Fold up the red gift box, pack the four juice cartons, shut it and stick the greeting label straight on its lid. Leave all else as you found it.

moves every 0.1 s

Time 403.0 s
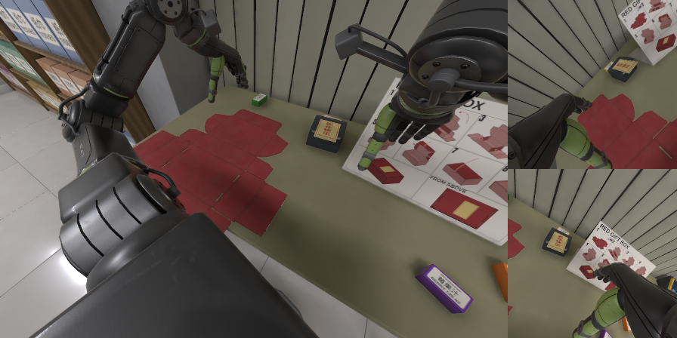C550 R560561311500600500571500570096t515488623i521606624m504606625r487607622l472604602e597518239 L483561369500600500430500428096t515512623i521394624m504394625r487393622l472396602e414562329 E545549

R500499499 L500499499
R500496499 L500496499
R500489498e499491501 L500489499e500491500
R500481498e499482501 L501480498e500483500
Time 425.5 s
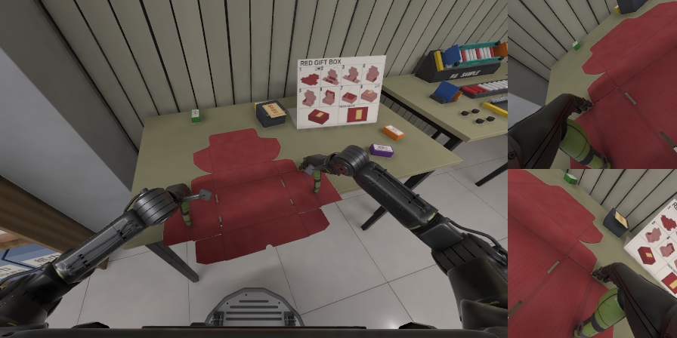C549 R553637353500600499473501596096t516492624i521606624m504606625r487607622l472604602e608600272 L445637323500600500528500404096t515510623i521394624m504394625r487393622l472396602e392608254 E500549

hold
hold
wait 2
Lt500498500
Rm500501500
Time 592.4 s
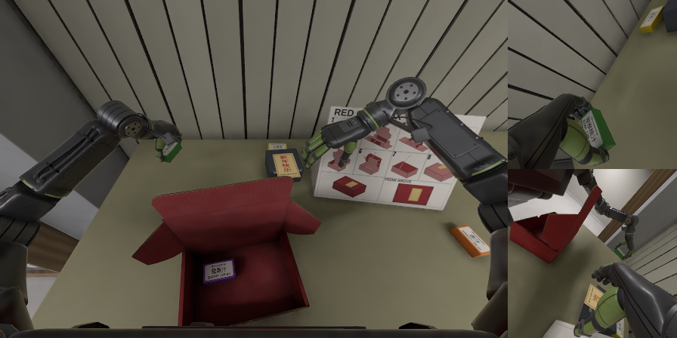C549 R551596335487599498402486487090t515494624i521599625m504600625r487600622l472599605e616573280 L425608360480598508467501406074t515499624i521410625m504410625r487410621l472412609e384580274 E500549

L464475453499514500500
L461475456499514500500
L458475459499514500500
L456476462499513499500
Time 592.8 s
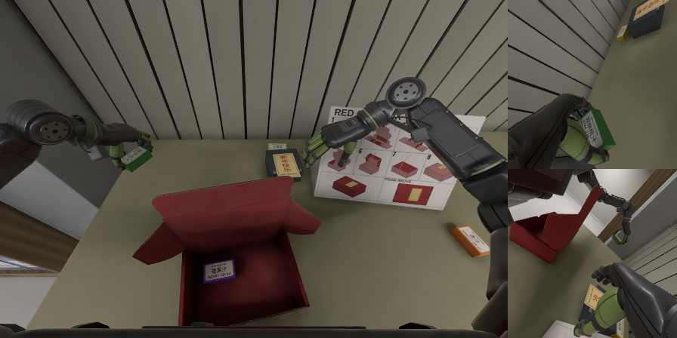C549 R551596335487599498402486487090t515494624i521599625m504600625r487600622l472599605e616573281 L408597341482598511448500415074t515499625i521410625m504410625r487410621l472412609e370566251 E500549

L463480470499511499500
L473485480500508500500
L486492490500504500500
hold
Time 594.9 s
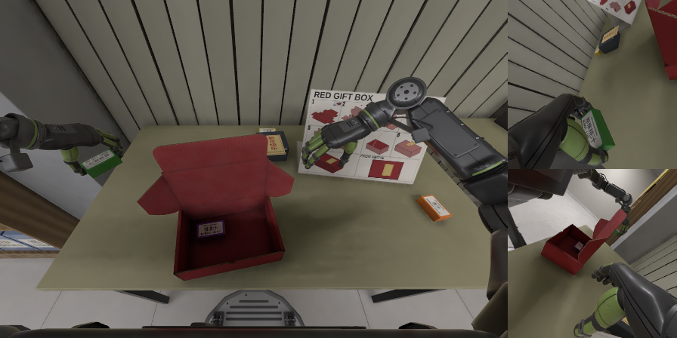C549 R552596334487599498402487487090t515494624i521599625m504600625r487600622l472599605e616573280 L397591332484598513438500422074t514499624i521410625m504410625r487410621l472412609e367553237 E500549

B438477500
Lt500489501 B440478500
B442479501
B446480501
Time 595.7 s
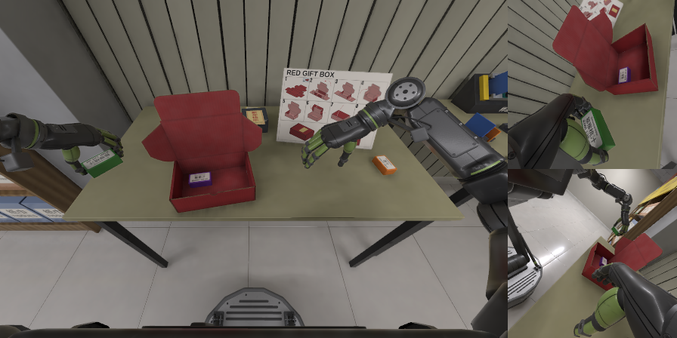C549 R551596335487599499402486487090t515494624i521599625m504600625r487600622l472599605e615573282 L396590333484598514438500422074t514499625i521410625m504410625r487410621l472412609e367554239 E500549

B487496500
Lt501489500
hold
hold
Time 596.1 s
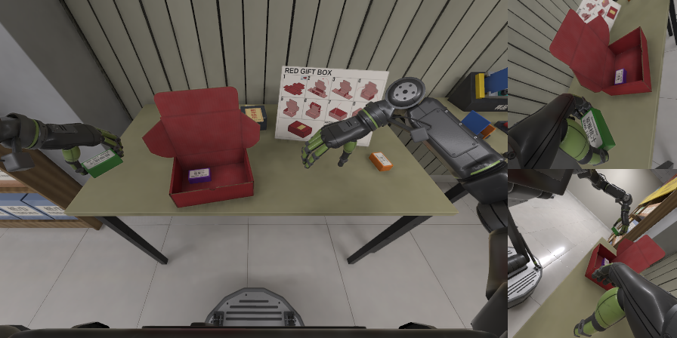C549 R551596335487599498402487487090t515494624i521599625m504600625r487600622l472599605e616573281 L397591332484598513438500422074t515499624i521410625m504410625r487410621l472412609e367554238 E500549

hold
hold
L513502494500503500500
L526508493500506500500
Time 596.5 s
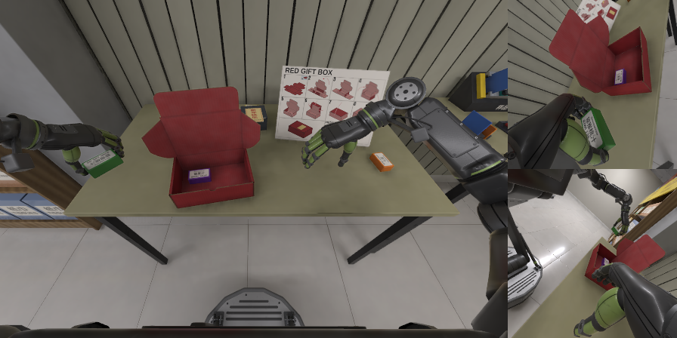C549 R551596335487599498402487487090t515494624i521599625m504600625r487600622l472599605e616573281 L399591332484598513436500423074t515499624i521410625m504410625r487410621l472412609e367554238 E500549

L541514495500509500500
L552517497500512500500
L557517501500514500500
L559515505501515500500
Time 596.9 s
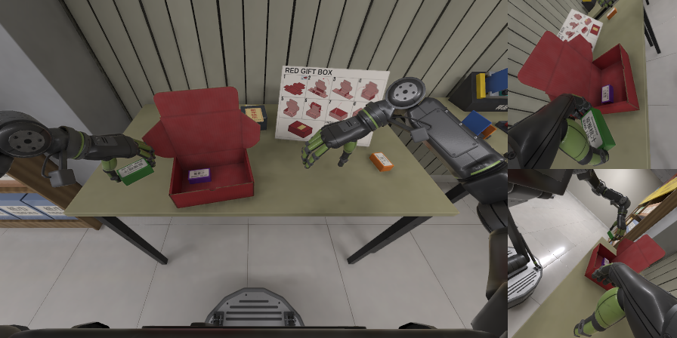C549 R551596335487599498402487487090t515494624i521599625m504600625r487600622l472599605e616573281 L420599331486598515424500435074t515499624i521410625m504410625r487410621l472412609e369564247 E500549

L558513508501515500500
L557512511501515500500
L558512514500515500500
L557511516500515500500
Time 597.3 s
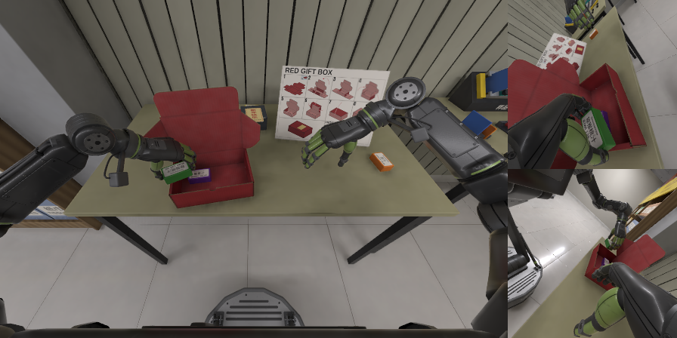C549 R551596335487599498402487487090t515494624i521599625m504600625r487600622l472599605e616573281 L445606337490598518411500454074t515499624i521410625m504410625r487410621l472412609e380580267 E500549

L556510518501515500500
L555510520501514499500
L550511522501513499500
L541514523501511500500
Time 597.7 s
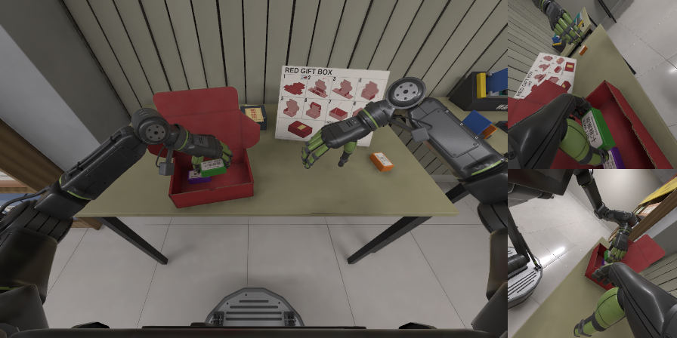C549 R551596335487599498402487487090t515494624i521599625m504600625r487600622l472599605e615573280 L469611346495598520403500474074t515499624i521410625m504410625r487410621l472412609e397587284 E500549

L524520525501507500500
L507526526
L498530521
L496531513500500499500
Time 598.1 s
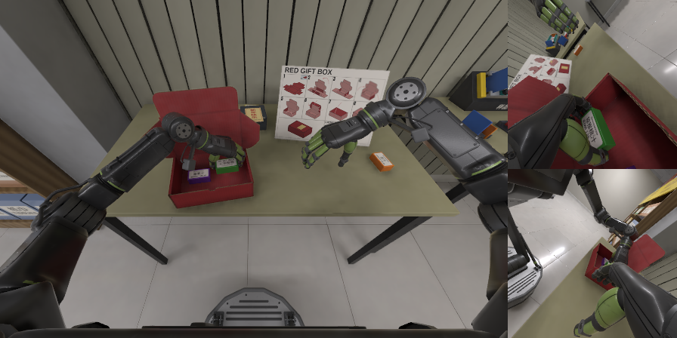C549 R551596334487599498402486487090t515494624i521599625m504600625r487600622l472599605e615573280 L475623357496598520402500481074t515499624i521410625m504410625r487410621l472412609e406591290 E500549

L497526506
L499519501
L499512499
L499507499
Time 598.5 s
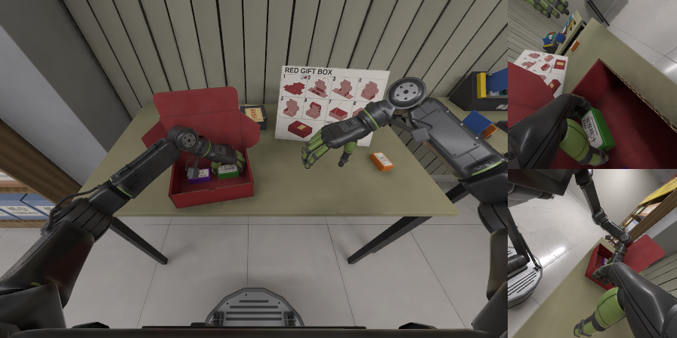C549 R551596334487599498402486487090t515494624i521599625m504600625r487600622l472599605e615573280 L475633359496598520402500481074t515499624i521410625m504410625r487410621l472412609e408595288 E500549

L499502499
hold
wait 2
Lt499489501m501503500
L499499500
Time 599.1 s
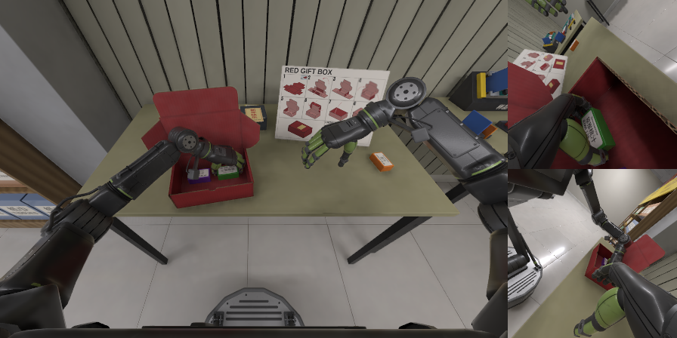C549 R551596335487599498402486487090t515494624i521599625m504600625r487600622l472599605e615573280 L474633359496598520402500481074t515499624i521410625m504410625r487410621l472412609e408595288 E500549

L498499501
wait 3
Lt500494500i500503500m500502500r500502500
Lt500500499i500501500m500501500r500501500
Lt500502500i500498500m500498500r500498500l500498500
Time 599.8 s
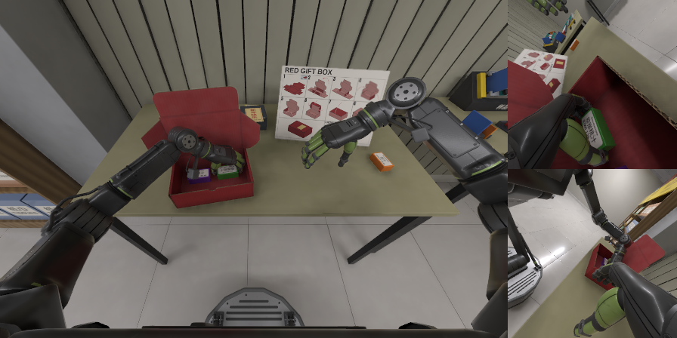C549 R551596335487599498402486487090t515494624i521599625m504600625r487600622l472599605e615573280 L474634359496598520402500481075t515500624i521410625m505410625r487410621l472412609e408595288 E500549

L500499499t500504500i500495500m500495500r500495500l500496499
Lt500505501i500491500m500491500r500492500l500490496
Li500493500m500493500r500492500l500491496
Lt500501500i500497500r500495500
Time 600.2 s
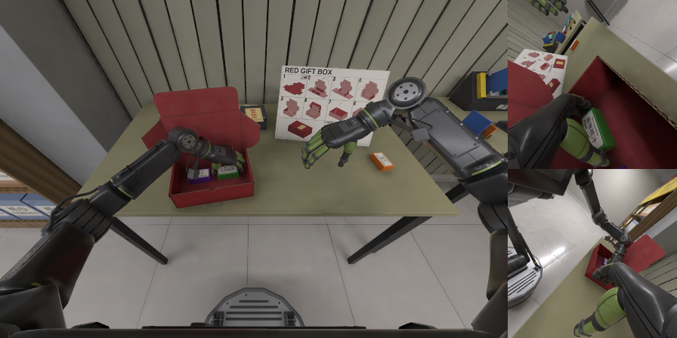C549 R551596335487599498402486487090t515494624i521599625m504600625r487600622l472599605e615573280 L474634359496598520402500481089t515506625i521401625m504402625r487402621l473405607e408595288 E500549

hold
hold
L499498499
L500491497e497494502
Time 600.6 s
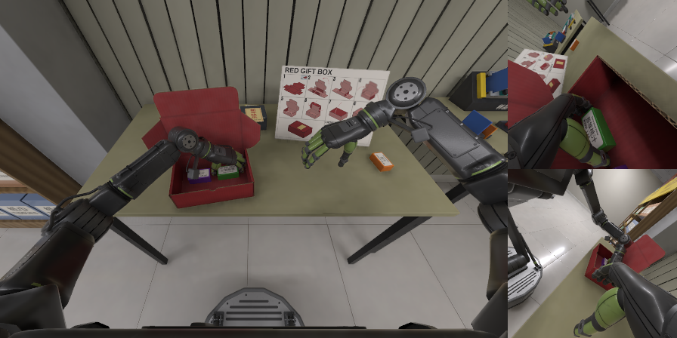C549 R551596335487599498402486487090t515494624i521599625m504600625r487600622l472599605e615573280 L474633359496598520402500481089t515505624i521401625m504401625r487401621l473403606e408595288 E500549

L500480496
L501469489
L503460478
L503460473
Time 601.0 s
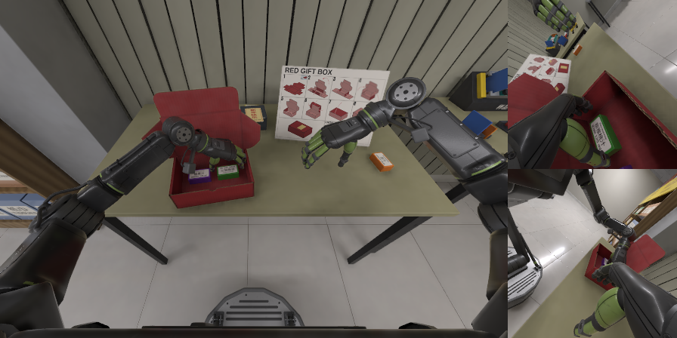C549 R551597334487599498402486487090t515494624i521599625m504600625r487600622l472599605e615573280 L475621354496598521402500481089t515505624i521401625m504401625r487401621l473403606e404590289 E500549

L503467475
L502479483
L501491493
hold
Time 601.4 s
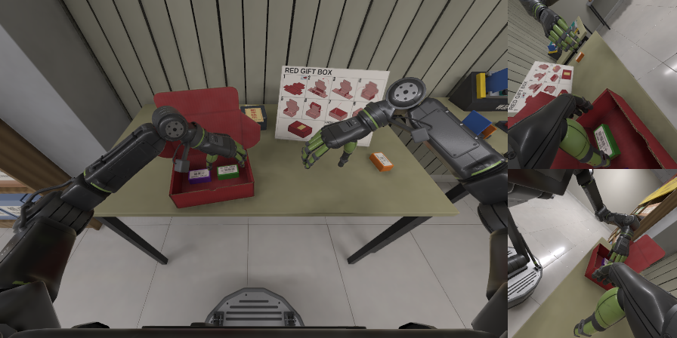C549 R551596335487599498402486487090t515494624i521599625m504600625r487600622l472599605e615573281 L476612347496598521402500481089t515505624i521401625m504401625r487401621l473403606e402588289 E500549

hold
hold
R509500504501505500500t500494499i500506499m500506500r500507500l500505497 L489494499499500499500
R520502510502512499500 L476489499498500498500
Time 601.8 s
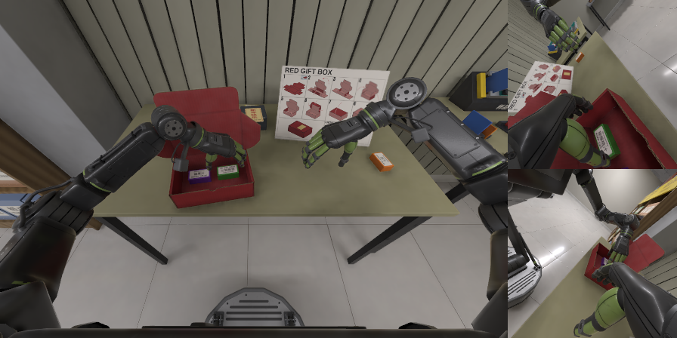C549 R553597335487599499401487490093t515493624i521601625m504601625r487601622l472600605e616573279 L475611347497598520402501481089t515505624i521401625m504401625r487401621l473403606e401587288 E500549

R533504517503518498500i500505499 L461483499496499497500
R542505522503523498500 L451480498494499495500
R546506523503526497500 L451481496492499492500
R546506524504526496500 L459486494490499490500
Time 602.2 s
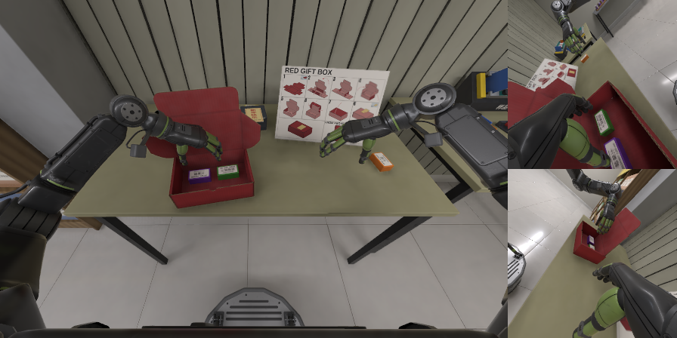C549 R570599345491599507403490522096t515488623i521606624m504606625r487607622l473601604e622572272 L456603346505599512403508479089t515505624i521401625m504401625r487401621l473403606e391583281 E500549

R547506524503526496500 L474492494492499493500
R547507524503526496500 L488497496495500496500
R546508523503526496500 L497499497
R545509522502526496500e504495495
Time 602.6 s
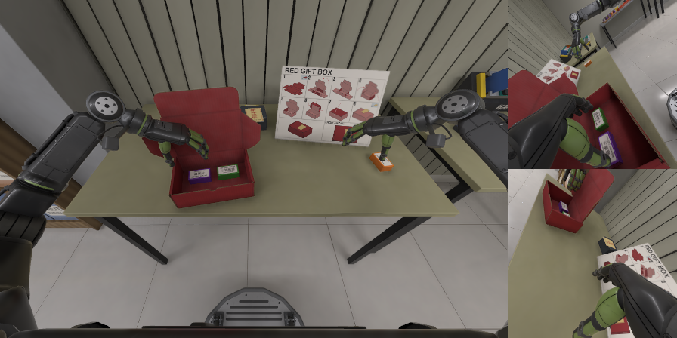C549 R592603356501599512419493558096t515488623i521606624m504606625r487607622l473602604e625570267 L449601344513599503403514478089t515505624i521401625m504401625r487401621l473403606e388582278 E500549

R545511522501526495500e502494498
R544511522501526495500e499498502
R542513522501526495500
R541516522500526495500
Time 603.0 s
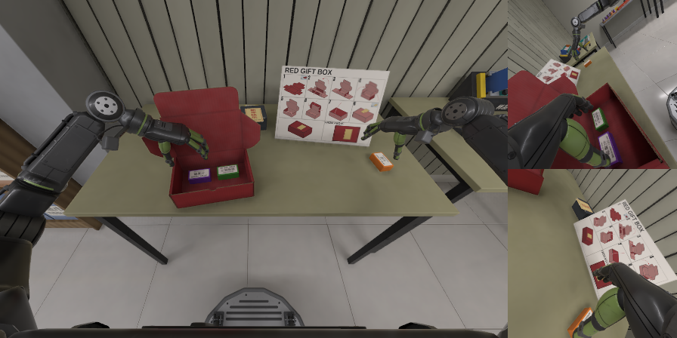C549 R613609366512599511448497585096t515488623i521606624m504606625r487607622l473602604e625569267 L449601344513599503403513478089t515505624i521401625m504401625r487401621l473403606e388582278 E500549

R538519521500524496500
R533521519500521496500
R521520512500514497500
R509517505500507498500
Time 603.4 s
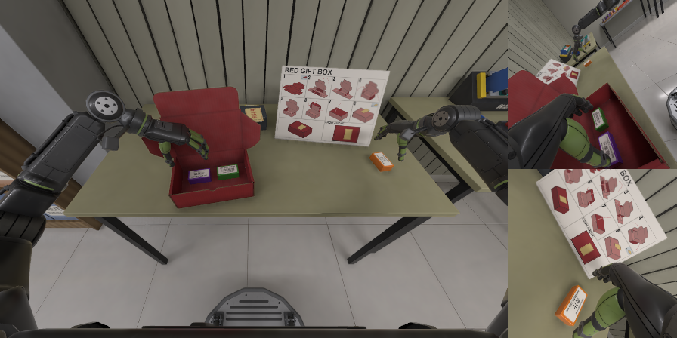C549 R627618373519598505476500597096t515488623i521606624m504606625r487607622l473602604e621572273 L449601344513599503403513478089t515505624i521401625m504401625r487401621l473403606e388582278 E500549

R502510501
hold
hold
hold
hold
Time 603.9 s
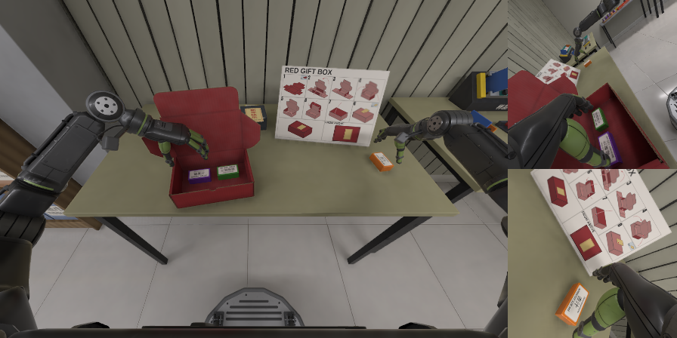C549 R628621374521598505478500598096t515488623i521606624m504606625r487607622l473602604e620573274 L449601344513599503403513478089t515505624i521401625m504401625r487401621l473403606e388582278 E500549

R498498499
R497498500 L500500499
hold
hold
hold
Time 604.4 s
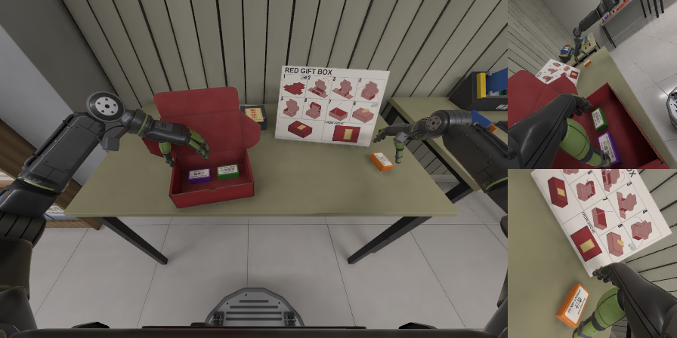C549 R628621374521598505478500598096t515488623i521606624m504606625r487607622l473602604e620573274 L449601344513599503403513478089t515505624i521401625m504401625r487401621l473403606e388582278 E500549

R500504499500502500500
R500510498500503500500
R500516498500503500500
R500519498500502500500
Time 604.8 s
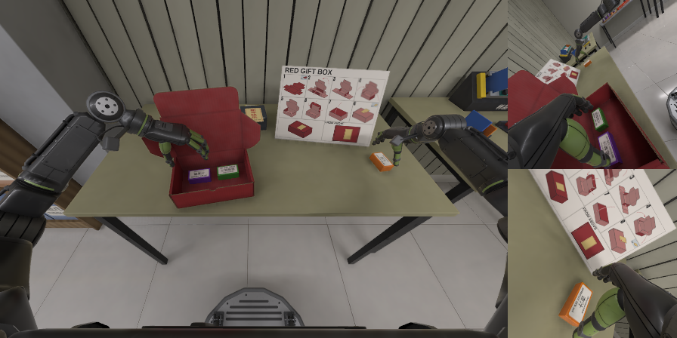C549 R628625374521598504481500598096t515488623i521606624m504606625r487607622l473602604e620574274 L449601344513599503403513478089t515505624i521401625m504401625r487401621l473403606e388582278 E500549

R500520499
R500517499
R499512499
R499508499
